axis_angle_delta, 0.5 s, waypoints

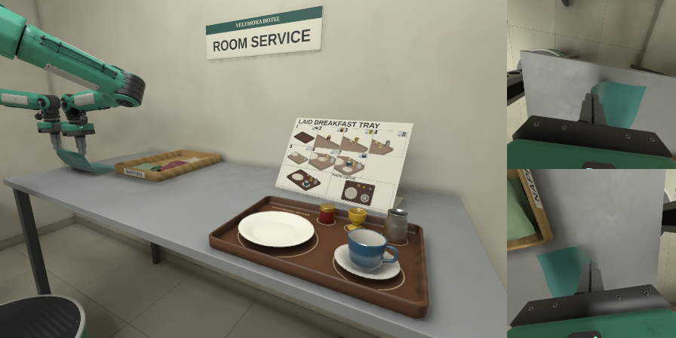R 423 19 114, 0 0 -100, -100 1 0, 2. L 425 246 114, 0 -1 -100, 100 0 0, 2. Base. Camera -174 -1210 335, 83 49 -25, 51 -86 0

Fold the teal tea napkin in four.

right position: 4.3 -0.4 -0.5; rotation: -0.50 0.54 -0.68 0.1; gripper: 0.0
left position: 4.0 0.1 -0.5; rotation: 0.48 0.11 0.87 0.7; gripper: 0.0
base: 0.0 0.0 0.0
